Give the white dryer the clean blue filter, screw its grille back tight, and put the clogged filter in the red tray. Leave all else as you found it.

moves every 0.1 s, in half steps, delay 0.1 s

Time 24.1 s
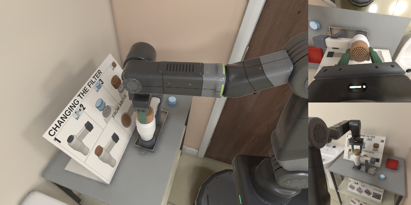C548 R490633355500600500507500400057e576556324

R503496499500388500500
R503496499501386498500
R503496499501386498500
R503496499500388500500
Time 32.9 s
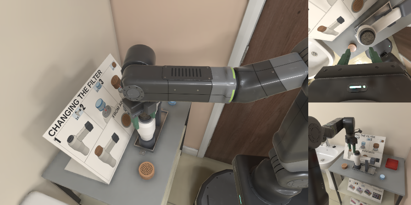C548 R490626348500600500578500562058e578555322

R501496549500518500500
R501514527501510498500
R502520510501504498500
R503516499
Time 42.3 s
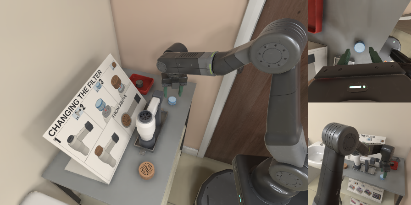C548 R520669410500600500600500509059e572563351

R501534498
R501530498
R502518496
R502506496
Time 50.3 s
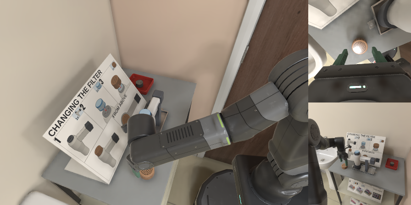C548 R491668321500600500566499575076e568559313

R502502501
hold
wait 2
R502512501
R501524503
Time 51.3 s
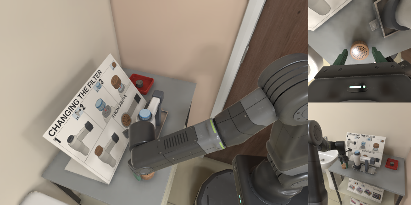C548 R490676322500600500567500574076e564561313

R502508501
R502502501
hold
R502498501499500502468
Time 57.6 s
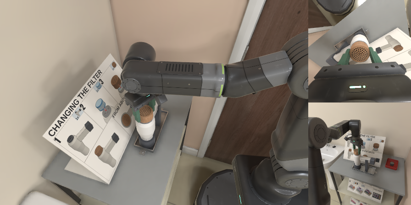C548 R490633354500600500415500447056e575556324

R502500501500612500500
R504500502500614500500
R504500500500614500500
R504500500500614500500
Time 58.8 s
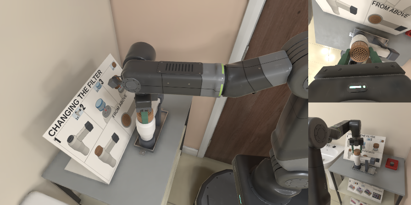C548 R490634355500600500495500600066e576556325

R503498499500496500500
R501498498500474500500
R501498498502448501500
R502498501502418501500
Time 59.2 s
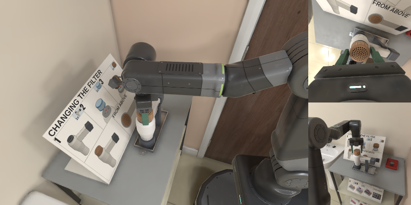C548 R490634355500600499483501599066e576556324

R503498499500398500500
R502498501500390500500
R503498499500388500500
R503498499500386500500
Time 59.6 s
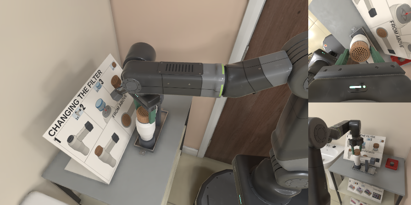C548 R490634355500600500421500561066e576556324

R503498499500386500500
R503498499500388500500
R503498499500388500500
R503498499500386500500
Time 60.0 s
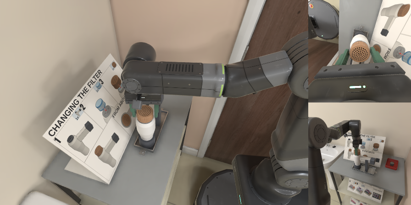C548 R490633355500600500401500483066e576556324

R502498501500386500500
R502498501500388500500
R503498499500388500500
R503498499500388500500
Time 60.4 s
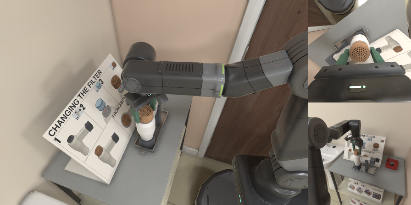C548 R490633355500600500446500416066e576556324

R503498499500386500500
R503500499500386500500
R503500499500388500500
R501498498500388500500
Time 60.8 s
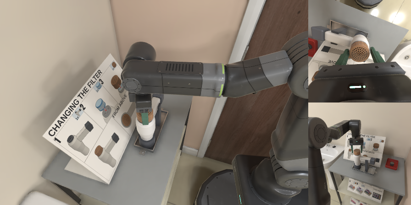C548 R490633355500600500527500404066e576556324

R500498500500386500500
R502498501500386500500
R503498499499388502500
R503498499499388502500
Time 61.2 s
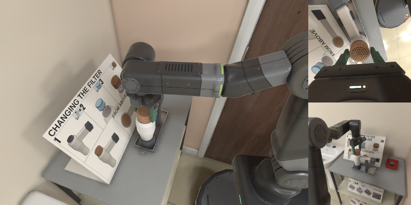C548 R490633355501600500589499455066e575556324

R503498499502388501500
R502498501502388501500
R503498499500386500500
R503498499500386500500
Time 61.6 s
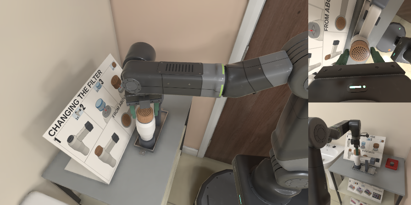C548 R490633355500600500594500535066e576556324

R503498499500390500500
R503498499500408500500
R502498501500432500500
R502500501499462502500
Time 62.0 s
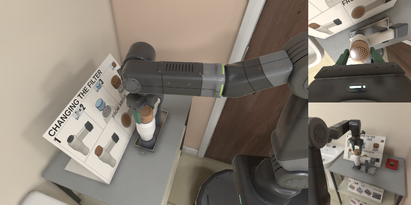C548 R490633355500600500546500589066e575556324

hold
R503498499500498500500
R503498499500500500478
hold
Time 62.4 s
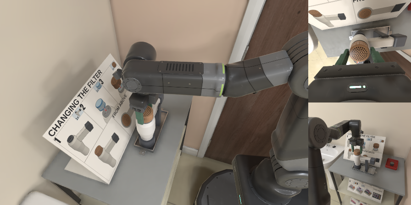C548 R490633355500600500535500593066e576556324

R503498499
hold
hold
hold
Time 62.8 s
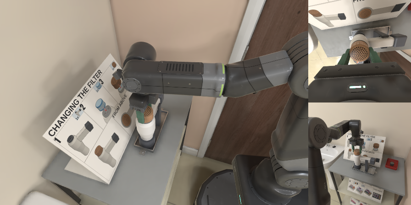C548 R490633355500600500536500593056e576556324

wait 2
R503498499500526500500
R503498499500554500500
R503498499500582500500
R503498499500602500500
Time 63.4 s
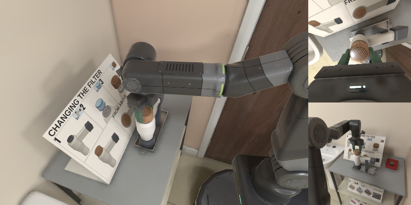C548 R490633355500600500566500575056e576556324

R503498499500612500500
R503498499500612500500
R503498499500612500500
R503498499500614500500
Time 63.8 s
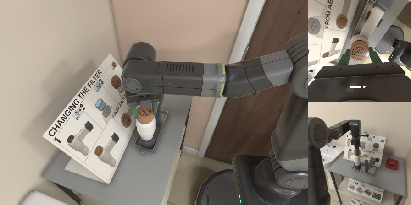C548 R490633355500600500600500503056e576556324

R502498501500614500500
R502498501498612499500
R502498501498612499500
R503498499500614500500
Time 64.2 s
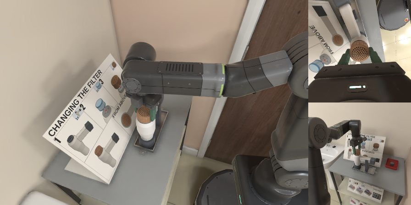C548 R490633355500600500569500428056e576556324

R503498499500614500500
R503498499500614500500
R503498499500612500500
R503498499500612500500
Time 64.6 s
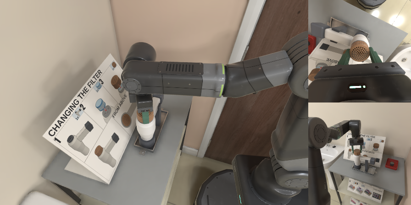C548 R490634355500600500493500400056e576556324

R503498499500614500500
R503498499500614500500
R503498499500612500500
R503498499500612500500
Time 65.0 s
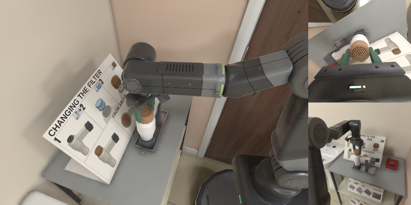C548 R490634355500600500422500438056e576556324

R503498499500614500500
R503498499500614500500
R501498498500614500500
R501498498500612500500
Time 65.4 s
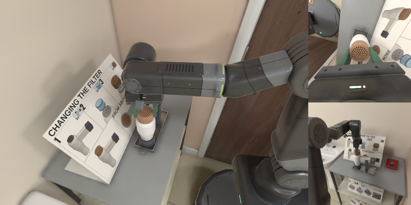C548 R490634355500600500401500517056e576556324

R503498499500612500500
R503498499500614500500
R503498499500614500500
R501498498500610500500
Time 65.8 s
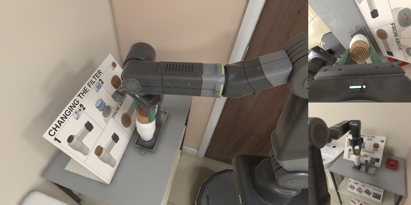C548 R490634355500600500446500584056e575556324

R503498499500592500500
R503498499500568500510
R503498499500538500500
R503498499500514500500
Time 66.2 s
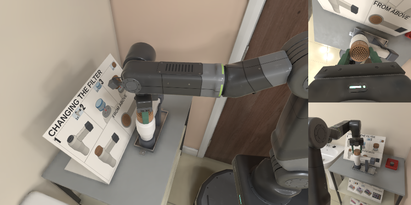C548 R490634355500600500495500600056e575556324

hold
hold
hold
hold
hold
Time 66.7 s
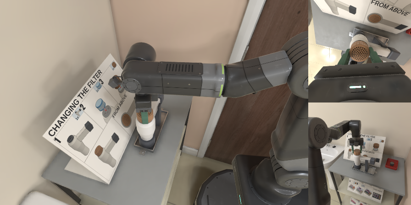C548 R490634355500600500496500600067e575556324

R501498498500496500500
R501498498500474500500
R503498499500448500500
R503498499500420500500
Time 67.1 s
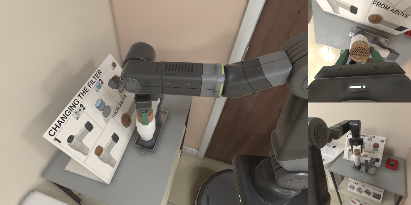C548 R490634354500600500483500598066e575556324

R502498501500398500500
R502498501499390502500
R503500499499388502500
R503498499500386500500
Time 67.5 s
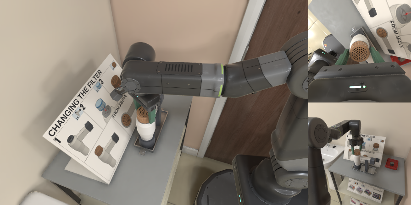C548 R490634355500600499421500562066e576556325

R503498499500386500500
R503498499500388500500
R503498499500388500500
R503498499500386500500
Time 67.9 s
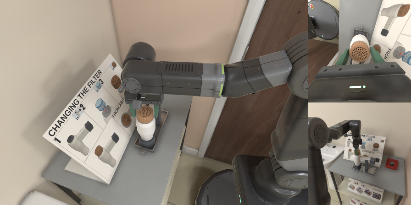C548 R490634355500600500401500483066e575556324

R502500501500386500500
R502500501499388502500
R503498499499388502500
R503498499500388500500
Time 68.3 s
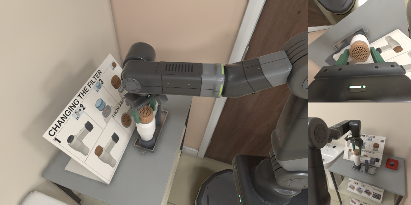C548 R490634355500600499446499416066e576556325

R503498499502386501500
R503498499502386501500
R503498499500388500500
R501500498500388500500
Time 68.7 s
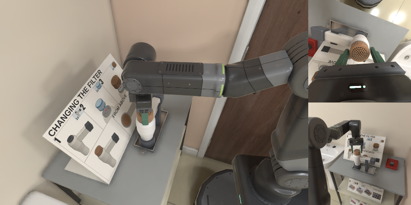C548 R490633355500600500527500404066e576556324

R502500501500388500500
R503498499500386500500
R503498499500386500500
R503498499500388500500
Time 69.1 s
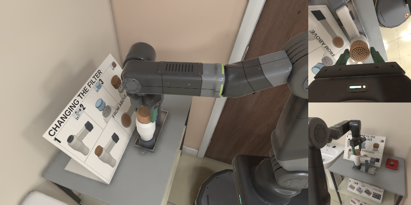C548 R490634355500600500589499455066e575556324

R502498501500388500500
R502498501499388502500
R503498499499386502500
R503498499501386503500
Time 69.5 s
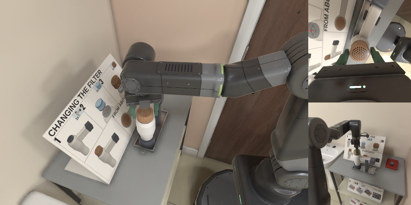C548 R490634355500600499594500535066e575556325

R503498499502390501500
R503498499500408500500
R501500498500432500500
R502500501500462500500
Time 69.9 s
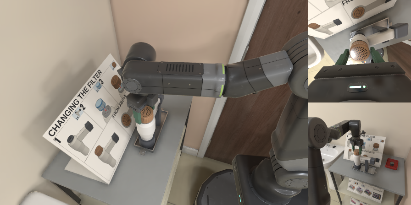C548 R490633355500600500546500589066e575556324

hold
hold
R503498499500500500477
hold
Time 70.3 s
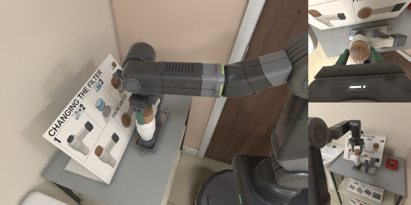C548 R490634355500600500536500593066e575556324

hold
hold
hold
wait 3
R501498498500526500500
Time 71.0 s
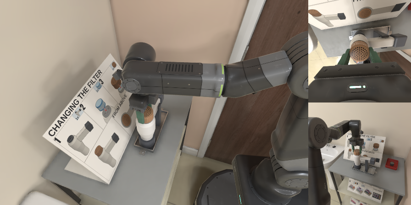C548 R490634355500600500536500593057e575556324

R501498498500556500500
R503498499500582500500
R503498499499602502500
R503498499500612500500
